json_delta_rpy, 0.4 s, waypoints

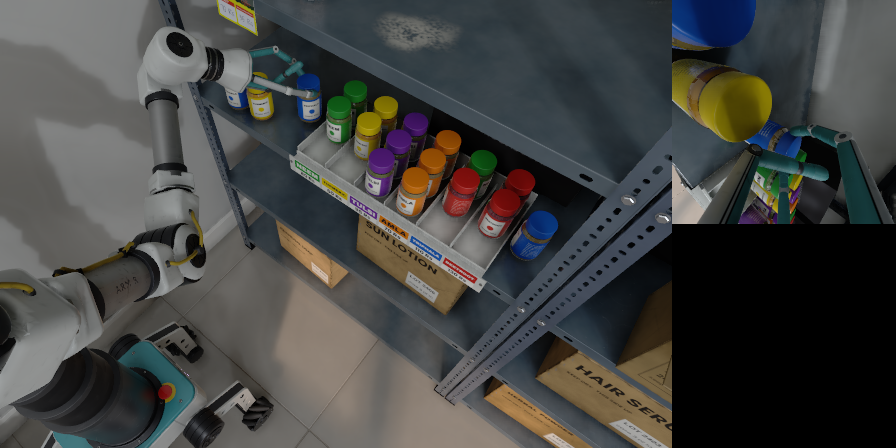R 741 36 885, 76 -33 -56, 39 -45 80, 65, tips 0 54 154, 15 8 200, -40 23 200. Base. Camera 183 -520 1573, 40 33 -85, 63 -77 0

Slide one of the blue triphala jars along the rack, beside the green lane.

{"arm": {"position": {"x": -6.4, "y": 1.0, "z": -6.5}, "rotation": {"roll": 0.1, "pitch": 0.6, "yaw": -3.5}, "grip": 0.29, "thumb": {"thumb_x": 0.0, "thumb_y": 0.0, "thumb_z": -0.1}, "index": {"index_x": -12.4, "index_y": 1.2, "index_z": -3.0}, "middle": {"middle_x": 14.0, "middle_y": -4.9, "middle_z": -1.9}}, "base": {"forward": 0.1, "left": 0.0, "turn_left": 0.0}}
